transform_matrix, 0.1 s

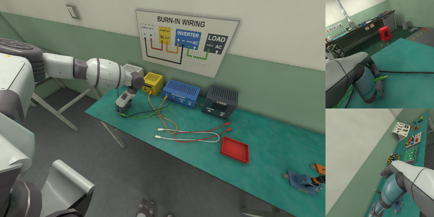R 361 -541 302, 87 45 -19, 43 -89 -13, 119, tips 21 -14 152, 30 130 154, 6 130 155. L 523 506 -1, 4 18 -98, 98 -20 0, 6, tips 24 -40 133, 26 -77 135, 9 -55 92. Base. Head 26 51. Camera 191 33 622, 57 28 -77, 44 -90 0
right matrix: 0.226 0.428 0.875 0.361 -0.029 -0.895 0.446 -0.541 0.974 -0.126 -0.190 0.302; gripper: 0.119; thumb: 0.021 -0.014 0.152; index: 0.030 0.130 0.154; middle: 0.006 0.130 0.155
left matrix: 0.198 0.979 0.040 0.523 0.964 -0.202 0.175 0.506 0.180 0.004 -0.984 -0.001; gripper: 0.006; thumb: 0.024 -0.040 0.133; index: 0.026 -0.077 0.135; middle: 0.009 -0.055 0.092
base: 0.000 0.000 0.000
head: 0.453 0.886

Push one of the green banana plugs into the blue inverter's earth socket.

right matrix: 0.226 0.428 0.875 0.361 -0.029 -0.895 0.446 -0.540 0.974 -0.126 -0.190 0.302
left matrix: 0.211 0.977 0.038 0.521 0.961 -0.214 0.172 0.501 0.176 0.000 -0.984 -0.003; middle: 0.009 -0.054 0.092
